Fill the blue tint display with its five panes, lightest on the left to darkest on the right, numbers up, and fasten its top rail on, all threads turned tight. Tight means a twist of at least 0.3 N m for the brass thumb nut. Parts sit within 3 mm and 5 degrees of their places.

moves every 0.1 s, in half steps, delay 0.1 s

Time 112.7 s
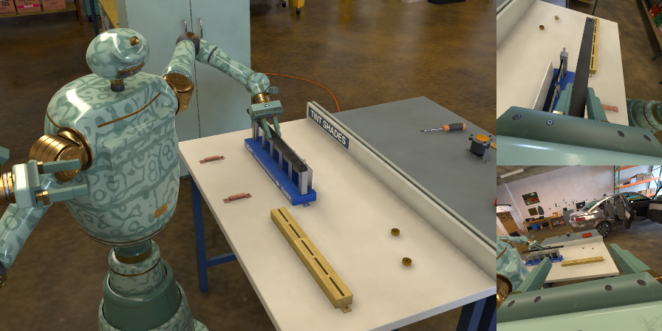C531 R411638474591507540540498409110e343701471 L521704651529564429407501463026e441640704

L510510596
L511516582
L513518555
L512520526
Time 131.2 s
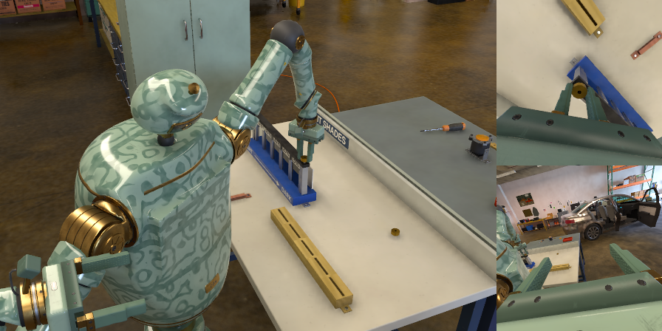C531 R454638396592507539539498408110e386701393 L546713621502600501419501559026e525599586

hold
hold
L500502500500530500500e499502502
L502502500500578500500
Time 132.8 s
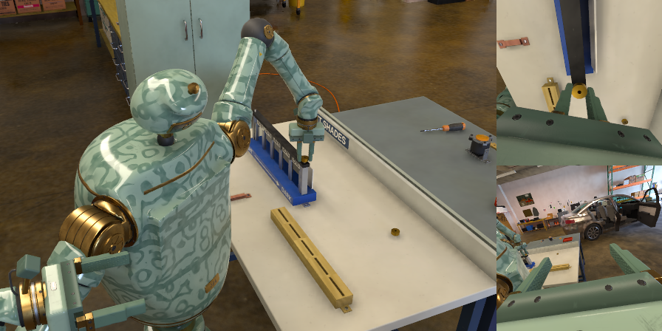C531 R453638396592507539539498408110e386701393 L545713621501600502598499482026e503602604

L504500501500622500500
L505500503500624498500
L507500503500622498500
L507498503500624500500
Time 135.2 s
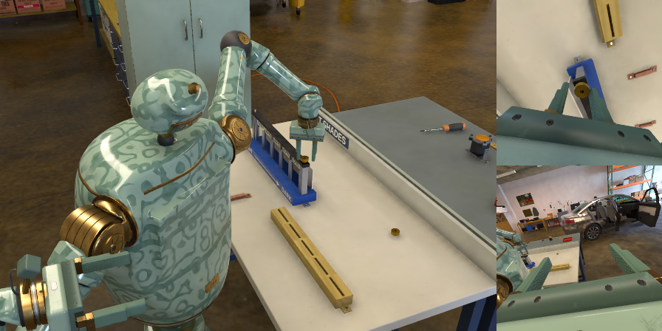C531 R454638396592507539539498408110e386701393 L546713621502600501400502499039e489613615

L500498502500378498500e505492495
L498498500500380498500
L498500500500380498500
L500500500500380498500
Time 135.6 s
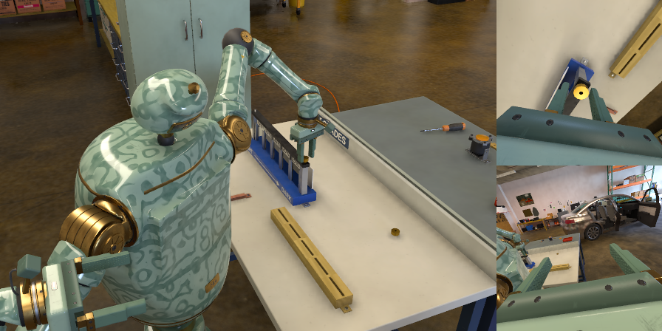C531 R454638396592507539539498408110e386701393 L545713621502600501438502422039e491611613

L500500500500380500500
L498500500500380500500
L498500500500380498500
L500500500500380498500
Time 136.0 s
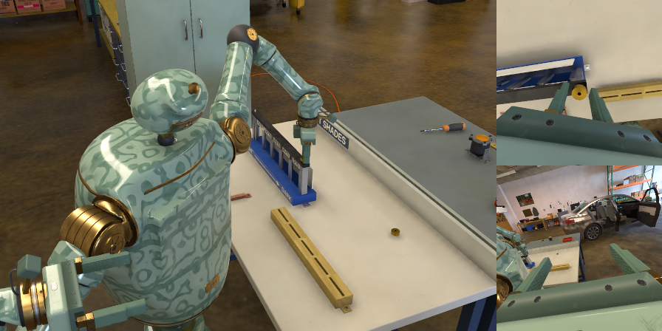C531 R454638396592507539539498408110e386701393 L546713621502600501510501401039e494608611

L500500498500380500500
L500500498500380500500
L498500500500378500500e522484480
L498500500500380500500
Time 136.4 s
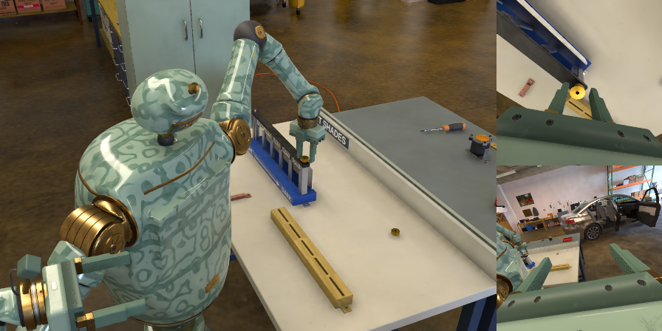C531 R454638396592507539539498408110e386701393 L546713621502600501589499455039e500604606

L498498500500380500500
L498498500500382500500
L500500500500378500500
L500500500500378500500
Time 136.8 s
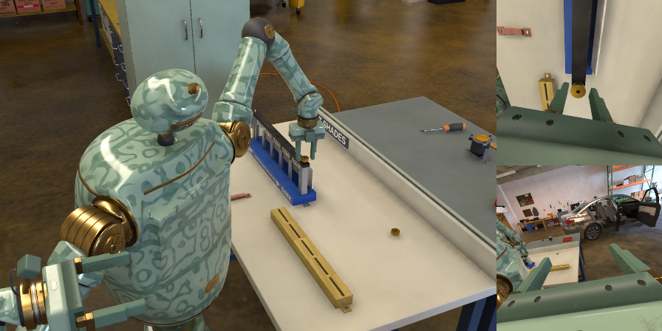C531 R454638396592507539539498408110e386701393 L546713621501600501591498541039e507601600

L498500500500380500500
L498500499500380500500e531492474
L498500499500380500500
L500500500500380500500
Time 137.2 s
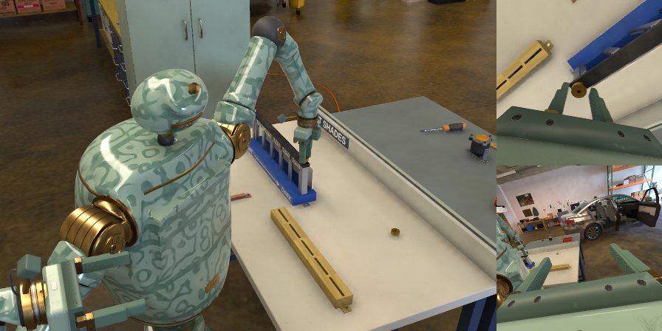C531 R454638396592507539539498408110e386701393 L546713621501600501526499597039e514599594

L500500500500378500500
L500500500500380500500
L498498500500382500500e531500472
L498498500500390500461e537504467
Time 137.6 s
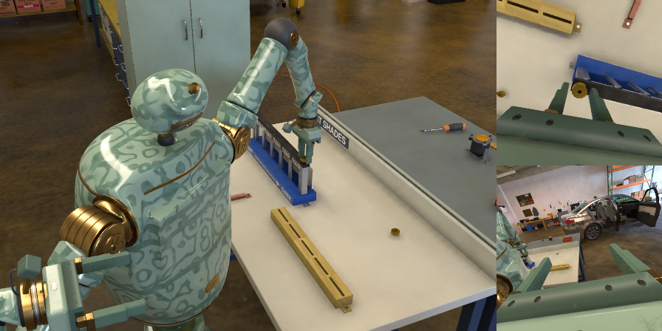C531 R454638396592507539539498408110e386701393 L546713621502600501441500581039e522598588

L498500500500428500500
hold
hold
hold
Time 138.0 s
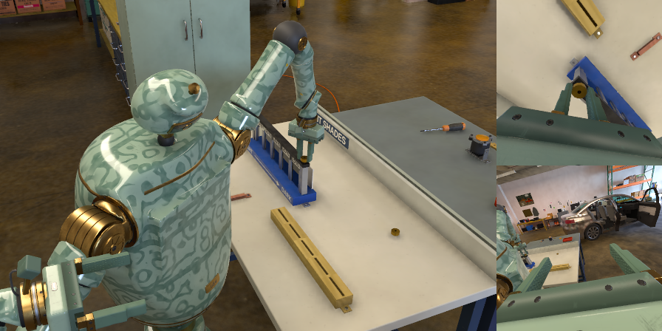C531 R454638396592507539539498408110e386701393 L546713621502600501419501559026e526599584

hold
hold
L500500500500550500500
L500500500500598500500
L500500500500618498500
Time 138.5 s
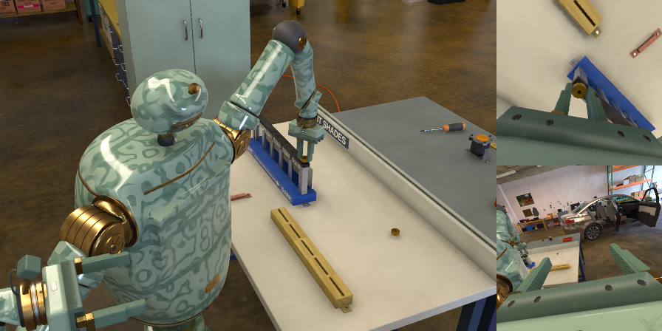C531 R454638396592507539539498408110e386701393 L546713621501600501428500569026e525599585

L500500500500622498500
L502500500500620500500
L502500500498620500500
L502500500498618500500e459506536
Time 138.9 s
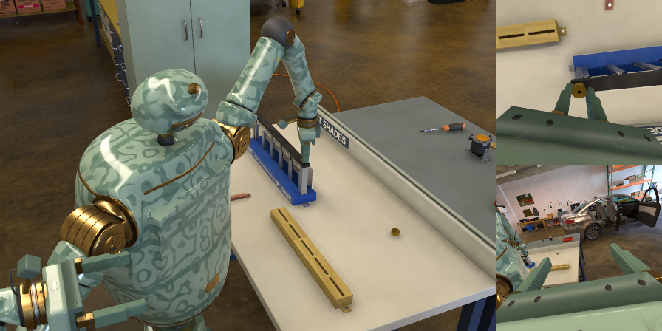C531 R454638396592507539539498408110e386701393 L545713621501600501508499600026e517598591

L502500501500620498500
L502500501498620499500
L502500501498620500500
L504500501500620500500
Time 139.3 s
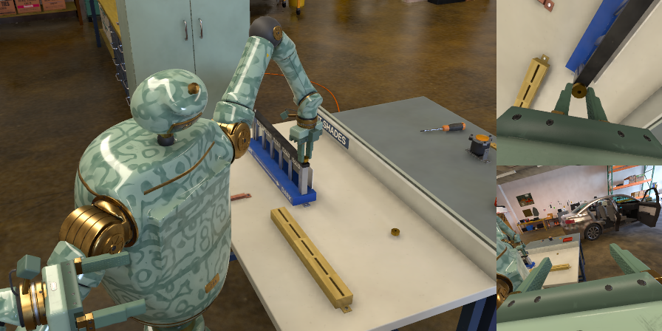C531 R454638396592507539539498408110e386701393 L545713621501600501582498557026e509600598

L504500501500620500500
L504500501500620500500
L504498501500620500500
L504498501500622500500
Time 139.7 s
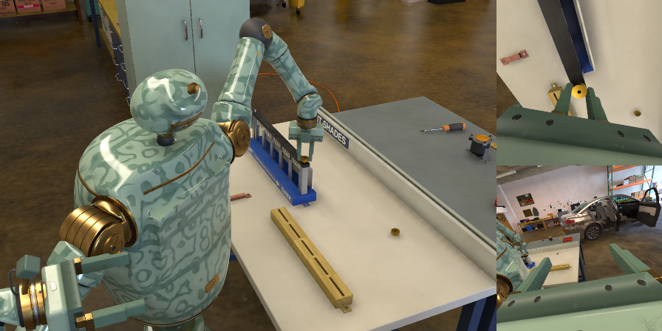C531 R453638396592507539539498408110e386701393 L545713621502600502592499462026e501603605

L506498501500618500500e467522528
L506498501500618500500
L507498503500620500500
L507498503500618500500
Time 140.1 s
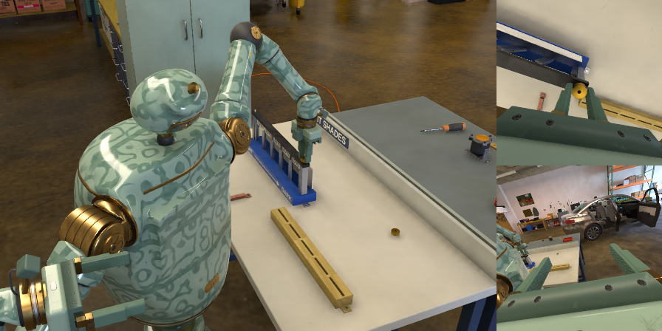C531 R453638396592507539539498408110e386701393 L545713621501600501529501404026e495607610

L509498502500620500500
L509498502500620498500
L509498502500620498500
L509498502500620498500
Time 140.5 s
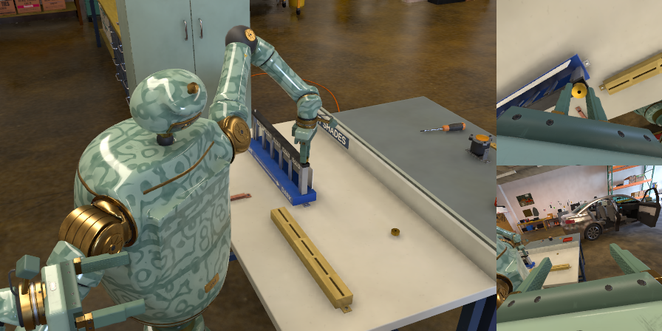C531 R453638396592507539539498408110e386701393 L545713621501600502453502411026e492610612

L509498502498622500500e483518514
L509498502498620500500e484518512
L509498502500620500500e488514509
L509496502500618500500e490512509
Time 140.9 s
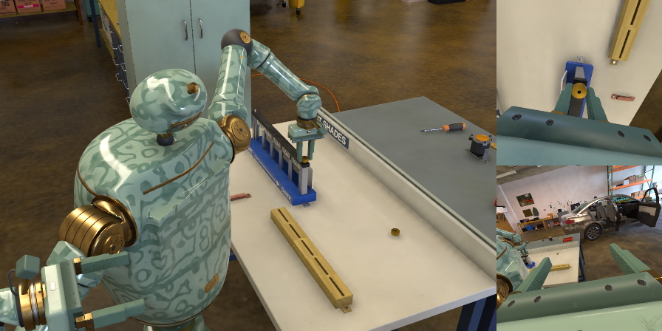C531 R453638396592507539539498408110e386701393 L545713621501600501400501491026e489614615

L509496502500612500512
L509496502500570500500
L509496502500526498500
hold
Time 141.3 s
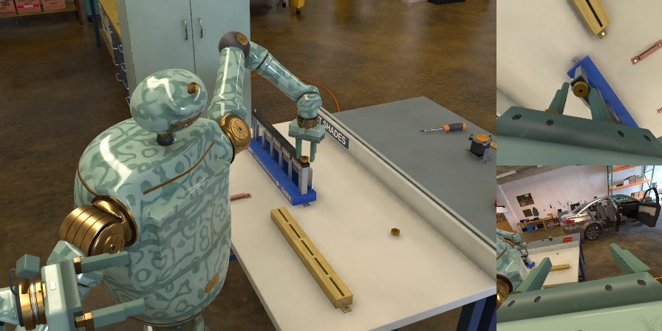C531 R454638396592507539539498408110e386701393 L546713621502600501415501553038e488615616

hold
hold
hold
hold
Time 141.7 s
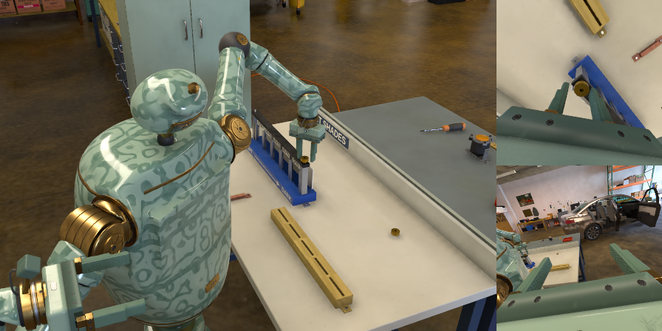C531 R454638396592507539539498408110e386701393 L546713621502600500415502553038e487615616

L500500498500450500500
L500500498500402500500
L500500500500382500500
L500500500500378498500
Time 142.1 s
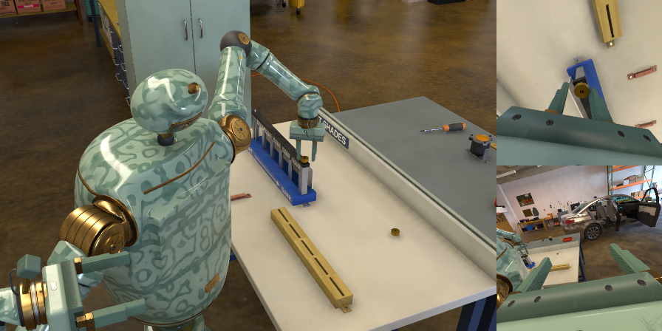C531 R454638396592507539539498408110e386701393 L546713621502600501401502510038e488614615

L498500500500380498500
L498500500500378498500e506490492
L500500500500378500500
L500500500500380500500
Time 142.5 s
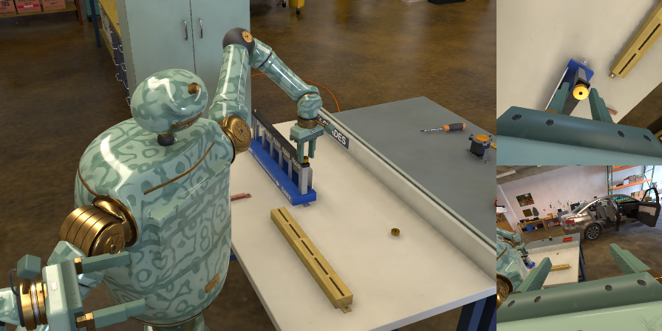C531 R454638396592507539539498408110e386701393 L546713621502600501438502422038e491611613

L500500500500380498500
L498498500500378498500
L498498499500380500500
L498500499500380500500e519486485
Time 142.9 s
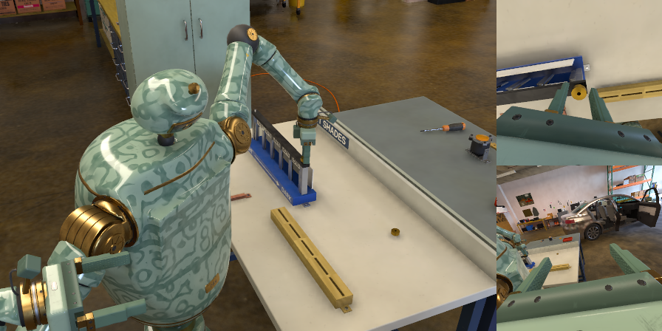C531 R454638396592507539539498408110e386701393 L546713621502600501521501402038e495607610

L500502500500380500500
L500500500500380500500
L500498500500380500500
L498500500500378500500
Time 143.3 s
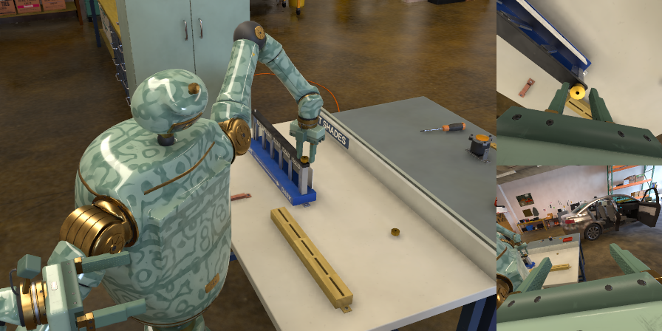C531 R454638396592507539539498408110e386701393 L546713621501600501589499455038e500604606

L498500500502378500500
L498500500502380500500
L498500499500382498500
L498500499500378498500
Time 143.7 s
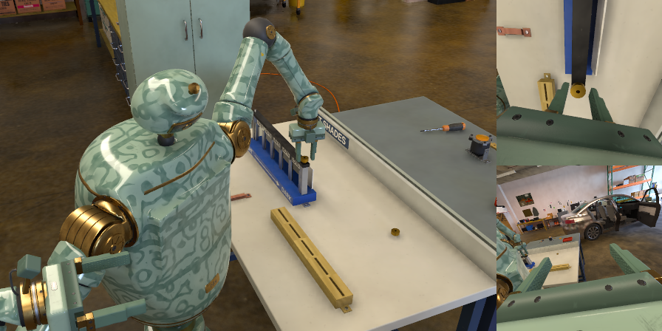C531 R454638396592507539539498408110e386701393 L546713621502600501591498541038e507600600

L498500500500380500500e530492477
L500498500500380500500
L500498500500382500500
L498500500498380500500
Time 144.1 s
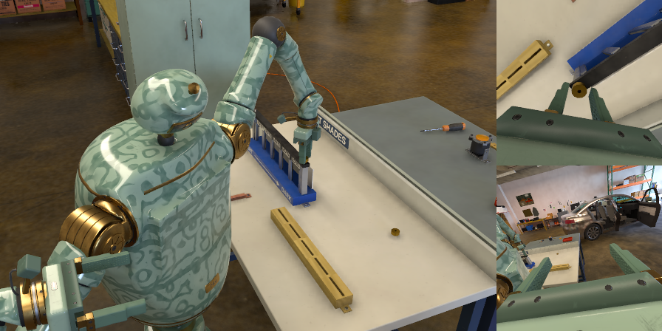C531 R454638396592507539539498408110e386701393 L546713621502600501526498597038e514599594

L500500500500380500500
L500500500500380500500
L498500500500380500500
L498500500500388500461
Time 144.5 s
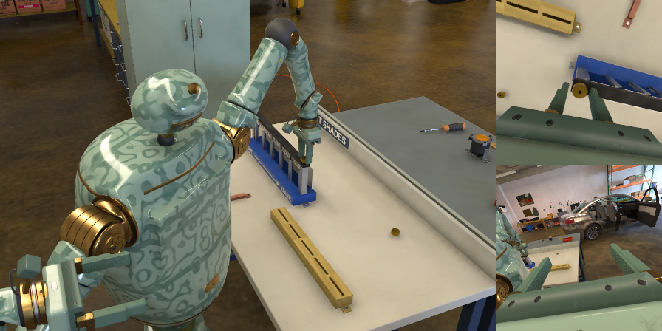C531 R454638396592507539539498408110e386701393 L546713621501600501441500581038e523599587

L500500500500430500500
L500498500500474498500
hold
hold
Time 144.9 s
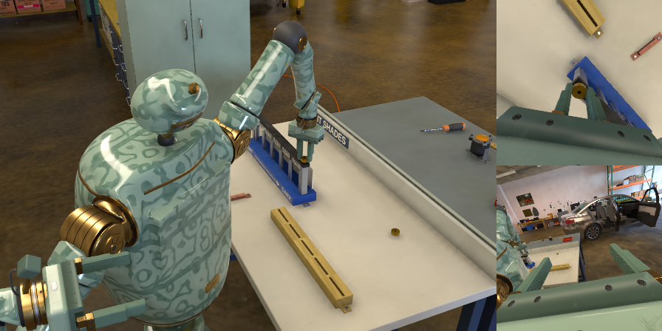C531 R454638396592507539539498408110e386701393 L546713621502600501419501558026e526599584

hold
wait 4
L500498500500550500500
L500498500500600500500
L500498500500620500500
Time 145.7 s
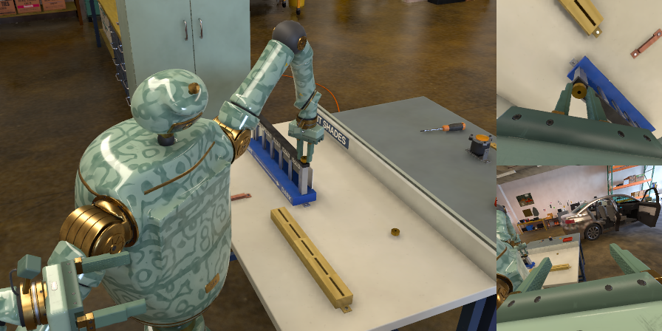C531 R454638396592507539539498408110e386701393 L545713621502600501435500576026e523599587

L502498500500622500500
L502498500500622500500
L502498500498620499500
L502498500498620499500
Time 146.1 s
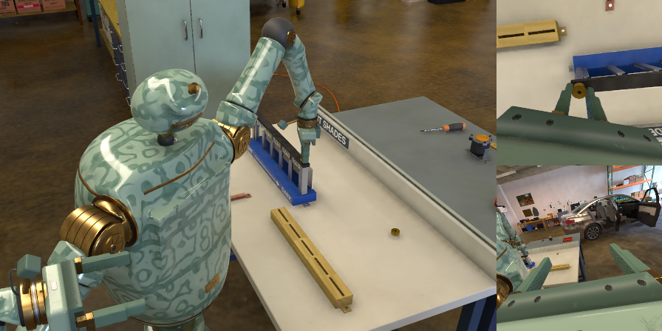C531 R454638396592507539539498408110e386701393 L545713621501600501518499598026e516599593

L502498500500620498500e459506534
L502496500500622500500
L502496500500622500500
L502496501500620500500
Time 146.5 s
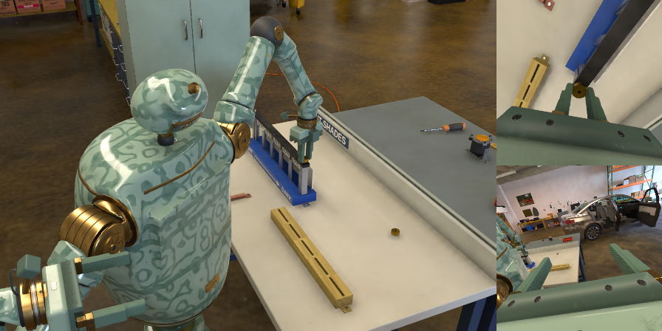C531 R454638396592507539539498408110e386701393 L545713621501600501588498548025e508600599

L504496501500620500500
L504496501498620500500
L504496501498622500500e460520532
L506496501500620498500
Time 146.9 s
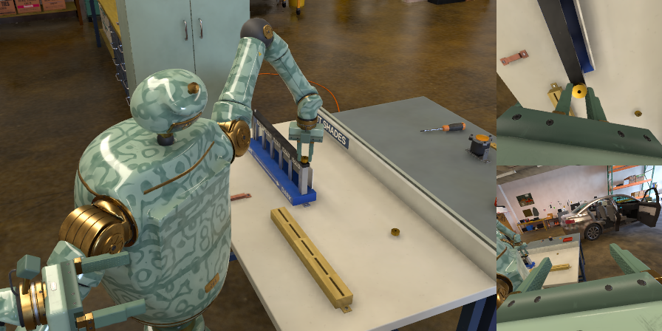C531 R454638396592507539539498408110e386701393 L545713621501600501592500462025e501603605

L507496503500618498500
L507496503500620498500
L509496502500622498500
L508496500500622498500
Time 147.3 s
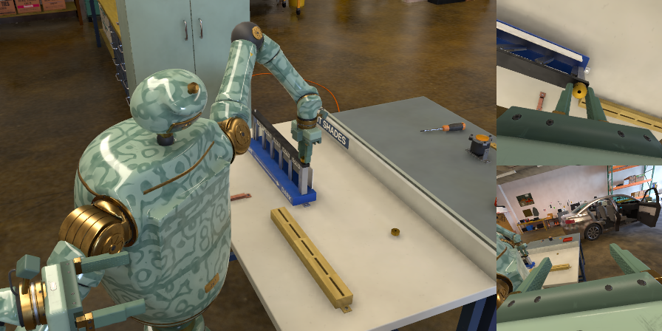C531 R453638396592507539539498408110e386701393 L545713621501600501530501404025e495607610

L508496500500620498500
L508496500500618498500
L508496500500622500500e479520515
L508496500500620500500
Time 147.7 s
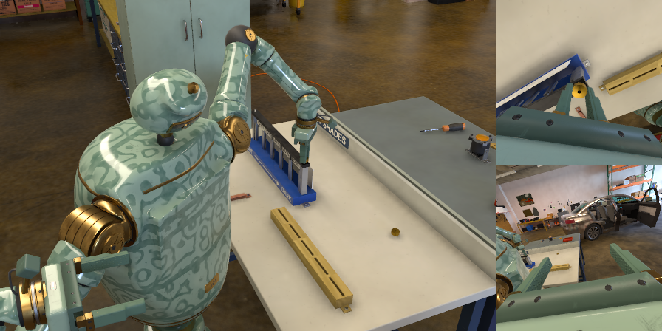C531 R453638396592507539539498408110e386701393 L544714621502600502445502417025e491610613

L510494500498622500500
L510494500498620500500
L510494500498618499500
L508494500500620498500
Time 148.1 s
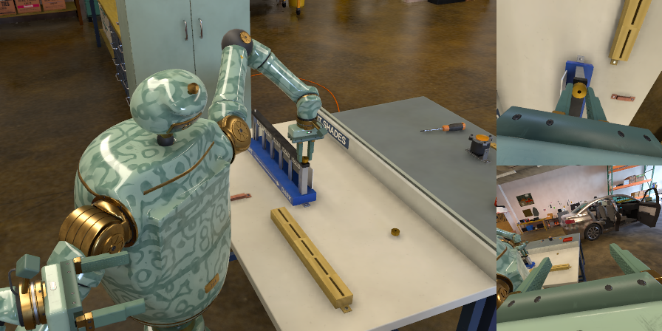C531 R453638397592507539539498408110e386701393 L544714621501600501402501480025e490613615

L508494500500614500514
L508494500500572500500
hold
L500500498500504500500
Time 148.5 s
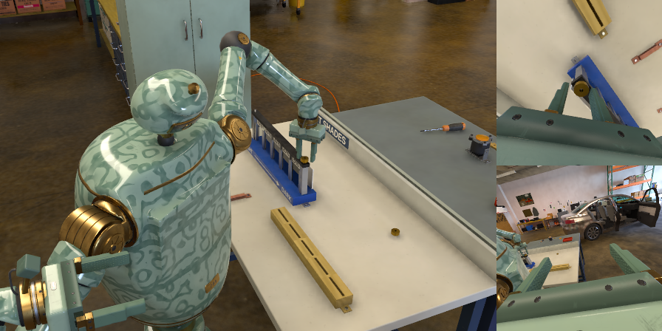C531 R454638396592507539539498408110e386701393 L546713621502600501415501553039e488614616

hold
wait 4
L498500500
hold
hold
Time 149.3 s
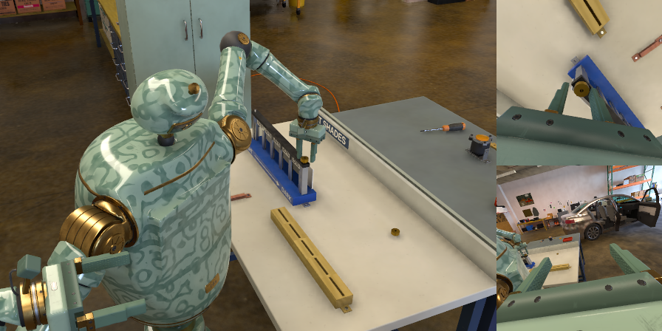C531 R454638396592507539539498408110e386701393 L545713621502600501415501553039e488614616

hold
L500500500500450498500e499502502
L500500500500400498500
L500500500500382498500
L500500500500382498500
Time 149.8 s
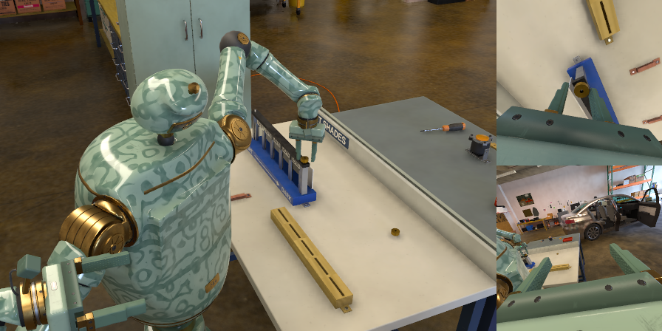C531 R454638396592507539539498408110e386701393 L545713621502600501401502510039e489613615

L498500500500378498500
L498500500500380498500
L500498500500380498500
L500498500500378498500
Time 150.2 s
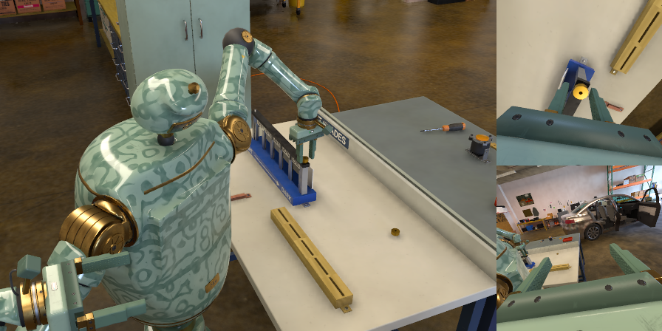C531 R454638396592507539539498408110e386701393 L545713621502600501430503429039e492610613

L500500500498380500500e512490491
L498500500498380500500
L498500500500380498500
L498500500501382498500
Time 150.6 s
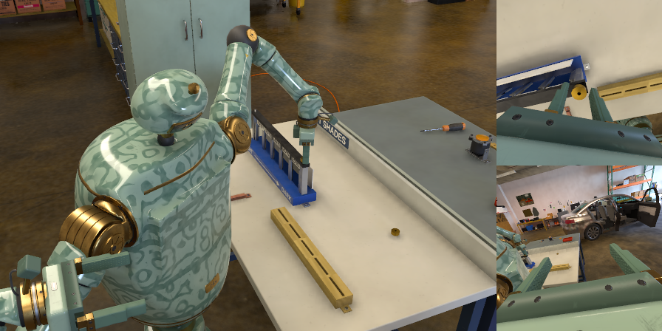C531 R454638396592507539539498408110e386701393 L546713621502600501511501401039e495607610

L500500498500380500500
L500500500500380500500
L500500500500380500500
L498500500500380500500
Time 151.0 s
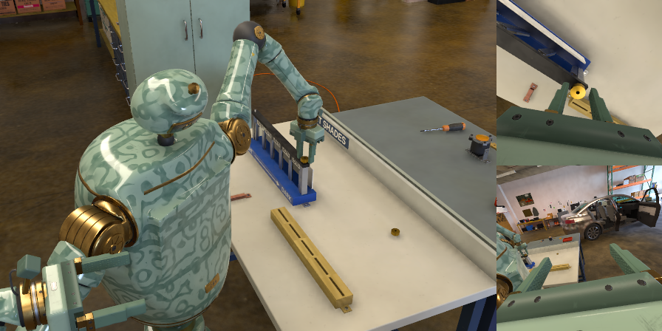C531 R454638396592507539539498408110e386701393 L546713621502600501577500437039e499605607

L498500500500380500500e524486480
L498500500500380500500
L498500500500380498500
L498500500500380500500
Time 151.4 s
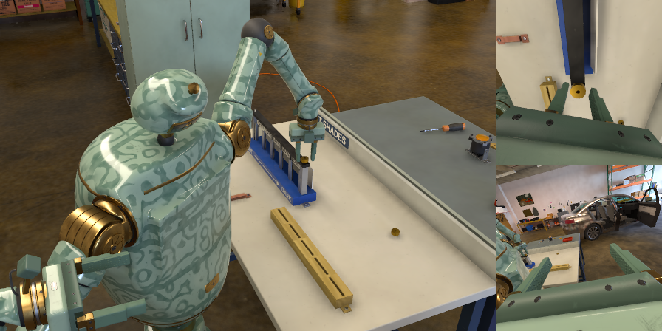C531 R454638396592507539539498408110e386701393 L545713621501600501595498531039e507601601

L500498498500382500500
L500498498500380500500
L498500499500380500500
L498500500500380500500
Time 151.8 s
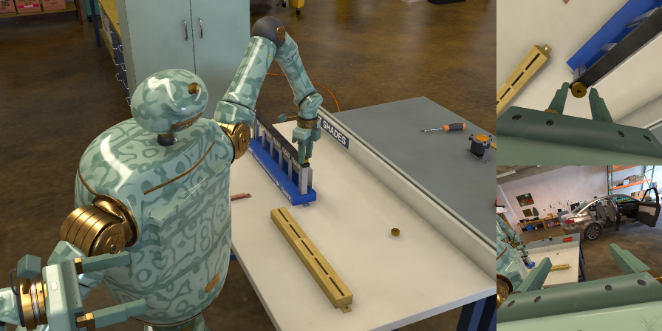C531 R454638396592507539539498408110e386701393 L546713621502600501536498593039e515599594

L500500500500378500500e531498474
L500500500500382500500
L498500500500382500500
L498498500500388500461e543506463
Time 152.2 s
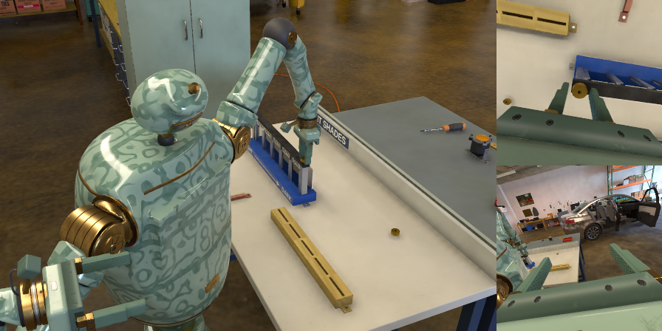C531 R454638396592507539539498408110e386701393 L546713621501600501460500592039e520599589

L500498500500428498500
L500500500500476498500
hold
hold
